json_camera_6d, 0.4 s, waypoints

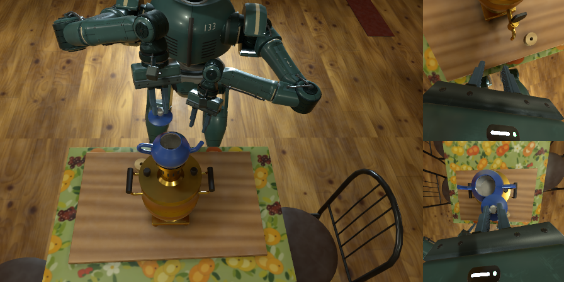R -131 -81 918, 1 83 55, -95 18 -24, 16. L -45 -51 1240, -24 80 54, -90 -40 19, 38. Base. Camera 1152, 9 -61 -79
{"right": {"position": [-0.131, -0.081, 0.918], "rotation": [0.298, 0.526, -0.796, -0.954, 0.176, -0.242], "gripper": 0.016}, "left": {"position": [-0.045, -0.051, 1.240], "rotation": [-0.368, 0.440, -0.819, -0.898, -0.398, 0.189], "gripper": 0.038}, "base": [0.000, 0.000, 0.000]}

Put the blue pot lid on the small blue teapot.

{"right": {"position": [-0.114, -0.069, 0.918], "rotation": [0.300, 0.520, -0.800, -0.954, 0.179, -0.241], "gripper": 0.001}, "left": {"position": [-0.045, -0.051, 1.241], "rotation": [-0.369, 0.446, -0.816, -0.897, -0.399, 0.188], "gripper": 0.038}, "base": [0.000, 0.000, 0.000]}
